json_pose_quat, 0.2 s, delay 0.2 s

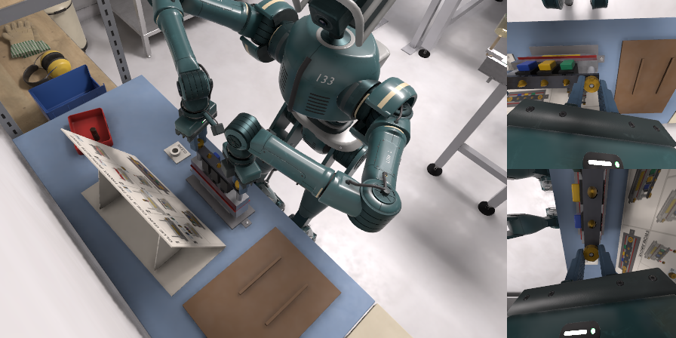R 420 -88 177, 1 -1 -100, 97 25 1, 25. L 420 85 177, 0 1 -100, 25 97 1, 25. Base. Camera 759 438 984, -41 -38 -83, -74 67 6
{"right": {"position": [0.420, -0.088, 0.177], "rotation": [0.006, 0.614, 0.789, -0.001], "gripper": 0.025}, "left": {"position": [0.420, 0.085, 0.177], "rotation": [0.000, 0.124, 0.992, 0.004], "gripper": 0.025}, "base": [0.000, 0.000, 0.000]}

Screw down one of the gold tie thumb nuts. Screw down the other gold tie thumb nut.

{"right": {"rotation": [0.005, 0.559, 0.829, 0.004], "gripper": 0.040}, "left": {"position": [0.419, 0.086, 0.177], "rotation": [0.000, 0.057, 0.998, 0.004], "gripper": 0.040}}
